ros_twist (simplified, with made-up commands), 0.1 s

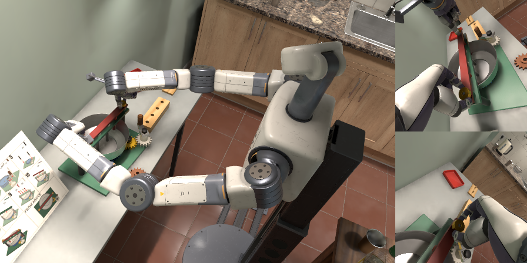R 671 -87 190, 0 0 -100, 12 -99 0, 12, tips 15 28 124, 15 65 125, 7 45 62, -10 43 56, -22 42 51. L 693 182 190, 0 0 -100, -19 98 -1, 12, tips 22 -28 124, 17 -65 125, 7 -45 63, -10 -41 57, -22 -41 51. Base. Camera 154 828 1227, 14 -66 -74, -91 -38 17

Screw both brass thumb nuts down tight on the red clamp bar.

right_twist: {linear: {x: 0.000, y: 0.000, z: 0.000}, angular: {x: 0.00, y: 0.00, z: 0.00}}
right_gripper: {position: 0.000}
right_thumb: {thumb_x: 0.000, thumb_y: 0.000, thumb_z: 0.000}
right_index: {index_x: 0.000, index_y: 0.000, index_z: 0.000}
right_middle: {middle_x: 0.000, middle_y: 0.000, middle_z: 0.000}
right_ring: {ring_x: 0.000, ring_y: 0.000, ring_z: 0.000}
right_little: {little_x: 0.000, little_y: 0.000, little_z: 0.000}
left_twist: {linear: {x: 0.000, y: 0.000, z: 0.000}, angular: {x: 0.00, y: 0.00, z: 0.00}}
left_gripper: {position: 0.000}
left_thumb: {thumb_x: 0.000, thumb_y: 0.000, thumb_z: 0.000}
left_index: {index_x: 0.000, index_y: 0.000, index_z: 0.000}
left_middle: {middle_x: 0.000, middle_y: 0.000, middle_z: 0.000}
left_ring: {ring_x: 0.000, ring_y: 0.000, ring_z: 0.000}
left_little: {little_x: 0.000, little_y: 0.000, little_z: 0.000}
cmd_vel: {linear: {x: 0.000, y: 0.000}, angular: {z: 0.00}}
